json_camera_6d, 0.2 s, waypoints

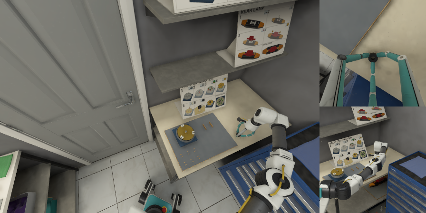R 610 216 950, 1 58 82, 85 -43 30, 25, tips 0 -18 199, 17 11 199, -16 10 199. Base. Camera 919, -1 -58 -82
{"arm": {"position": [0.610, 0.216, 0.950], "rotation": [-0.524, -0.694, 0.493, 0.851, -0.433, 0.296], "gripper": 0.025, "thumb": [0.000, -0.018, 0.199], "index": [0.017, 0.011, 0.199], "middle": [-0.016, 0.010, 0.199]}, "base": [0.000, 0.000, 0.000]}

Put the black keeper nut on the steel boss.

{"arm": {"position": [0.610, 0.198, 0.926], "rotation": [-0.524, -0.695, 0.492, 0.852, -0.435, 0.292], "gripper": 0.011, "thumb": [0.000, 0.000, 0.193], "index": [-0.006, -0.003, 0.190], "middle": [0.007, -0.004, 0.190]}, "base": [0.000, 0.000, 0.000]}
